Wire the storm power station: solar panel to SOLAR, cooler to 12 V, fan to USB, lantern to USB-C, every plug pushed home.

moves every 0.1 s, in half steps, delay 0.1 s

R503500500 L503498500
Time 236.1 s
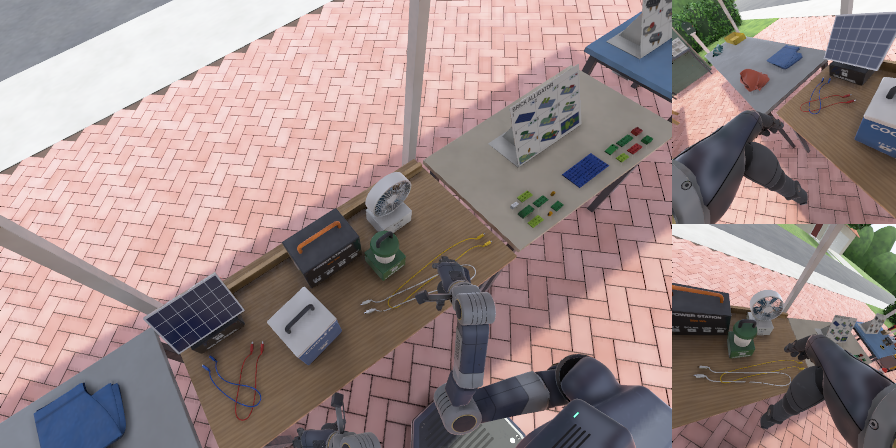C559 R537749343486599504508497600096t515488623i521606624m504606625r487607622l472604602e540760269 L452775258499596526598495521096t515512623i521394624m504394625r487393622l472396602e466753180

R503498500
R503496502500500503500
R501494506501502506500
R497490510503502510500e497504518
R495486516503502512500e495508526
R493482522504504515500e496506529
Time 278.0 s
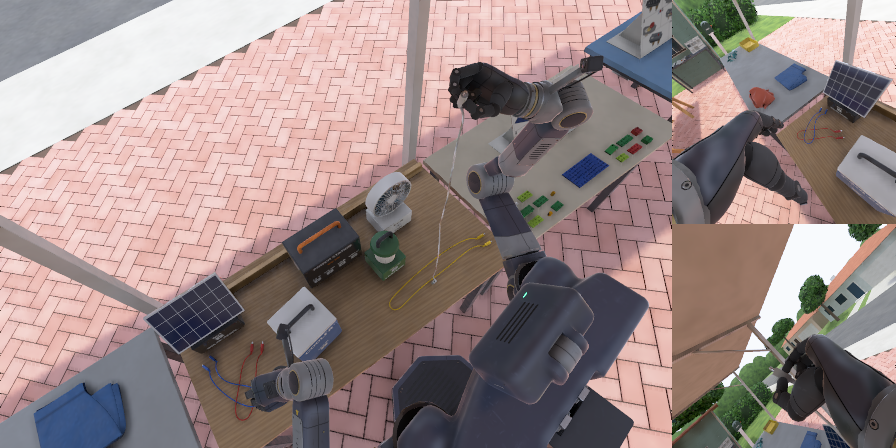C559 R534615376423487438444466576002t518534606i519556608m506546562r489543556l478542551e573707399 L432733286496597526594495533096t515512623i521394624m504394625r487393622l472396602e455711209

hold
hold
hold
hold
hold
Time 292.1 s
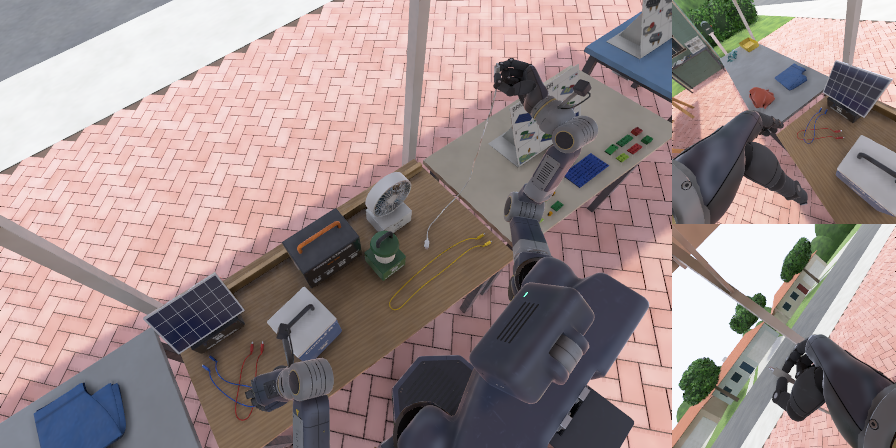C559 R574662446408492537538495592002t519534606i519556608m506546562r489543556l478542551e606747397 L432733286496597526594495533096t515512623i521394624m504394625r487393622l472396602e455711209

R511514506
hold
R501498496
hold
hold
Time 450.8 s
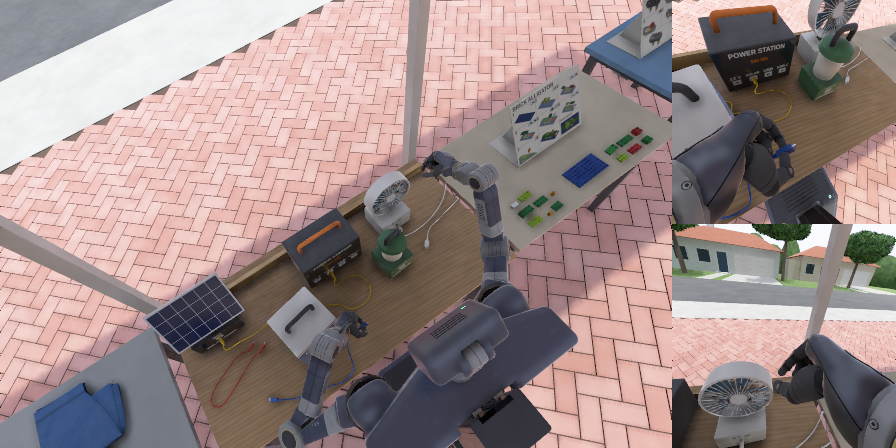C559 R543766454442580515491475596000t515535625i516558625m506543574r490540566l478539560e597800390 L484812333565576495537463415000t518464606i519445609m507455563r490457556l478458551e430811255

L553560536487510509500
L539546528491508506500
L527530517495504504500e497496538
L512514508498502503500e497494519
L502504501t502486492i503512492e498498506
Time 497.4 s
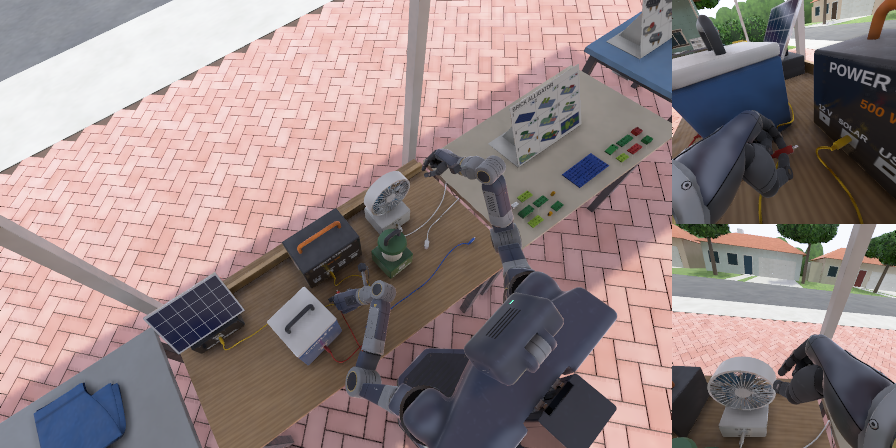C559 R544766454441580505475475594000t515535625i516558625m506543574r490540566l478539560e608800400 L455846373468587537589515543000t516465606i519444608m506454563r490457556l478458550e479822291

L481504509
Lt503489495i502511494m500500499
Lt502493497i501507496
hold
hold
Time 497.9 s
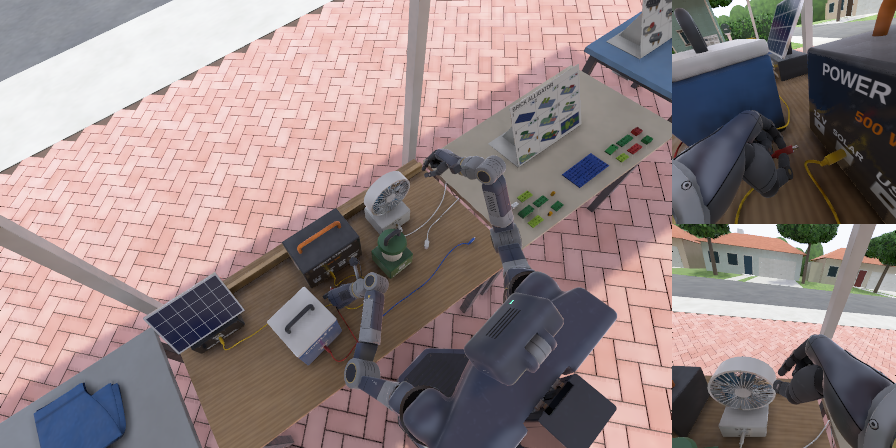C559 R544766454441580505475475594000t515535625i516558625m506543574r490540566l478539560e608800400 L450848376465587535586515549001t516465606i518444609m506454562r490457556l478458550e478819295

hold
hold
L498500496
hold
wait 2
L482500505501500501500
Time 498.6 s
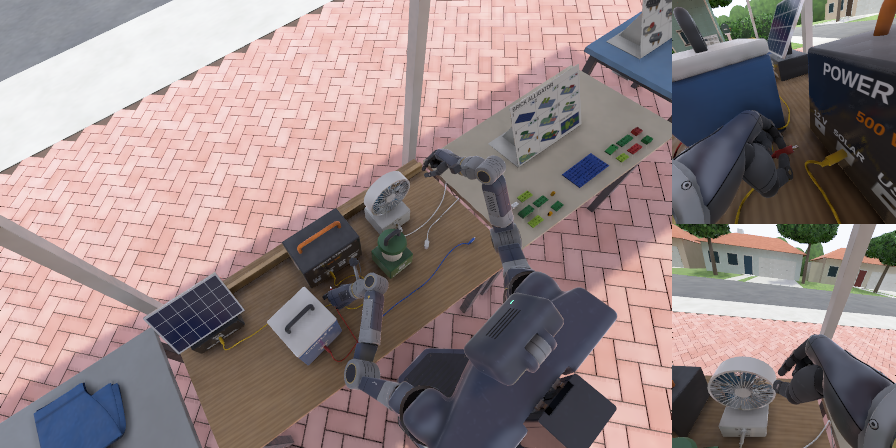C559 R544766454441580505475475594000t515535625i516558625m506543574r490540566l478539560e608800400 L450848376465587535586515549001t516465606i518444609m506454562r490457556l478458550e478820295

L464502513504500501500
L456502519506502503500
L457502521506502503500
L467500521504502504500t503492496i502509495m500500501
L478498518t503492497i502508496
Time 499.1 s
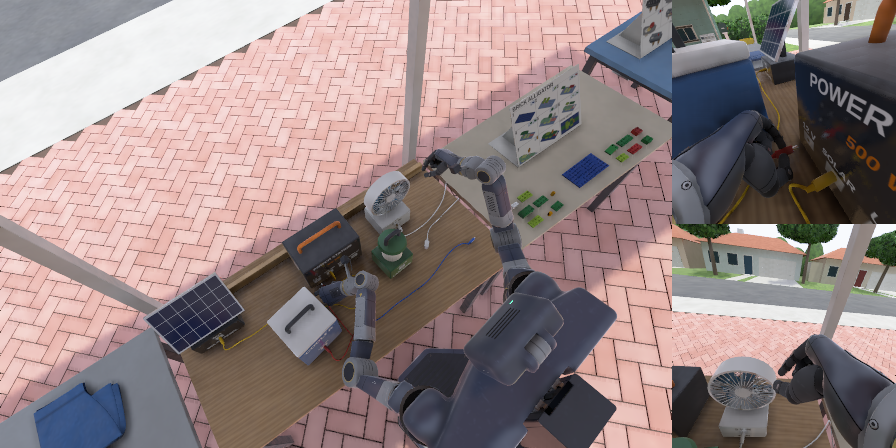C559 R544766454441580505475475594000t515535625i516558625m506543574r490540566l478539560e608800400 L440849381464585538586514548001t516465606i518444609m506454562r490457556l478458550e477818296

L489498509
hold
hold
L500498497
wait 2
L500498500500494500500
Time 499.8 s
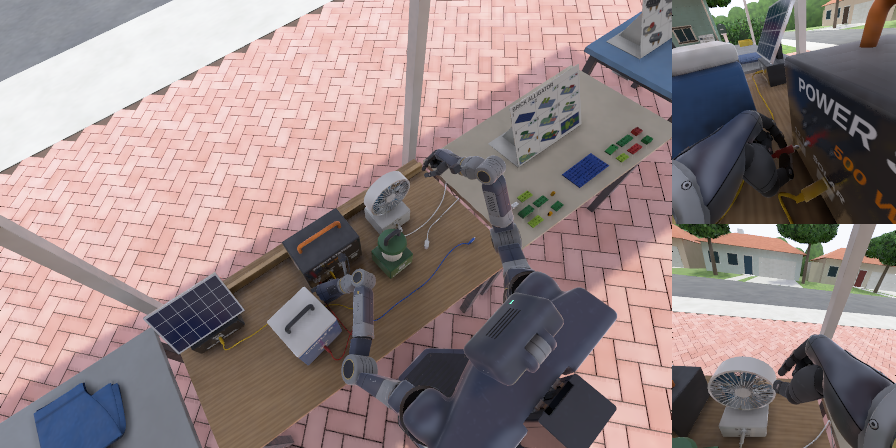C559 R544766454441580505475475594000t515535625i516558625m506543574r490540566l478539560e608800400 L438849383464585539586515548001t517465606i520444609m506454563r490457556l478458550e476816298

L497498503499490499500
L496498504
L496498504500498500500
L495498506
L493498507t503491496i501509494
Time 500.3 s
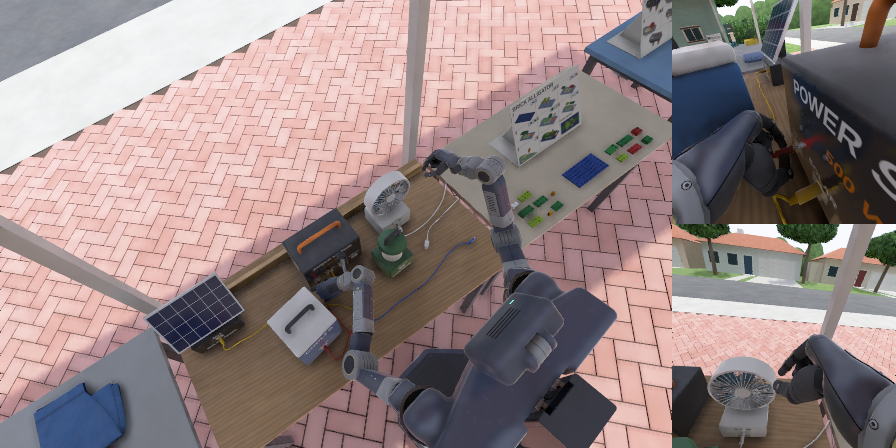C559 R544766454441580505475475594000t515535625i516558625m506543574r490540566l478539560e608800400 L438849384462585536584515552001t516465606i520444609m506454563r490457556l478458550e477815301

Lt503490495i501511493
Lt503488494i501512493
Lt504487493i502513492
Lt505486493i502514492
Lt505485492i501515491
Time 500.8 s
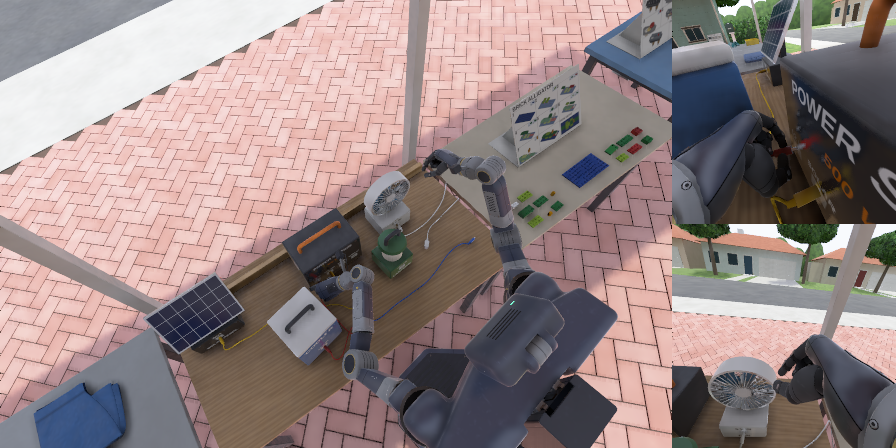C559 R544766453441580505475475594000t515535625i516558625m506543574r490540566l478539560e608800400 L437849384462585536584515552000t514464606i521444608m506454563r490457556l478458550e477814302

hold
hold
L499496504
L500494506
L500496506
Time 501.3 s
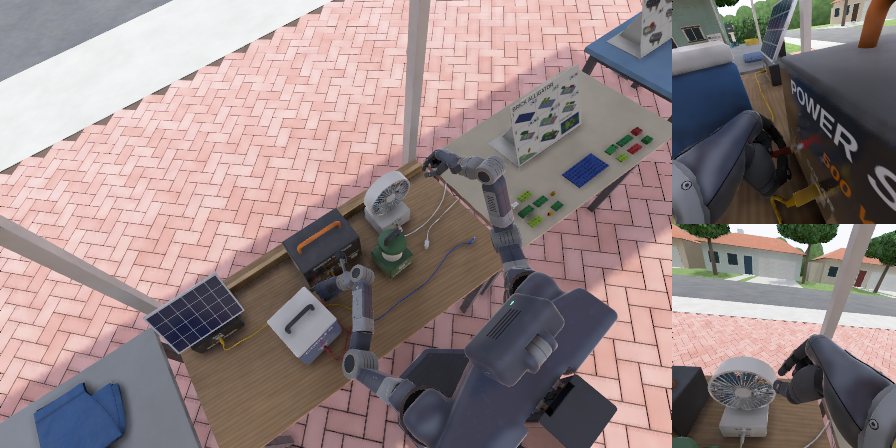C559 R544766454441580505475475594000t515535625i516558625m506543574r490540566l478539560e608800400 L437849384462585536584515552000t514464606i519444608m506454563r490457556l478458550e477814302

L500498506
L500500506
L499502504
L496500502
L494498500
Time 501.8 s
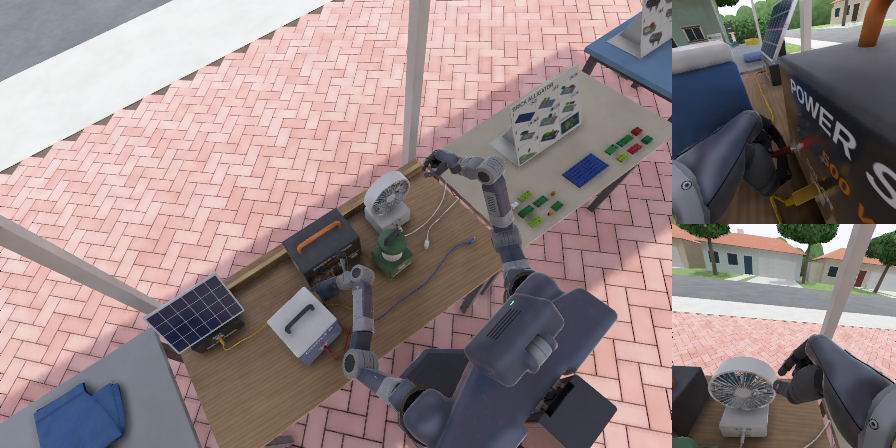C559 R544766453441580505475475594000t515535625i516558625m506543574r490540566l478539560e608800400 L437849385462585537584515552000t514464605i519444608m506454563r490457556l478458550e478814302

L494496500
L496494502
L497492503
L499492504
L500494506
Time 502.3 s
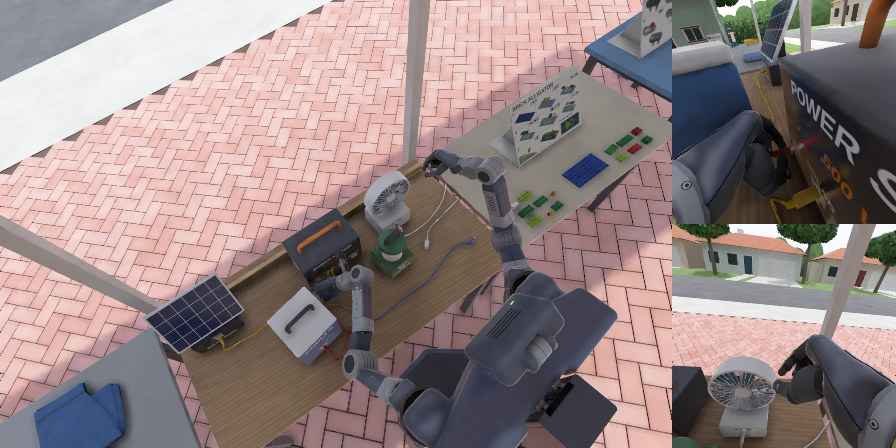C559 R544766454441580505475475594000t515535625i516558625m506543574r490540566l478539560e608800400 L437849384462585536584515552000t513464606i519444608m506454563r490457556l478458550e477814302

L500496506
hold
L499498504
hold
hold
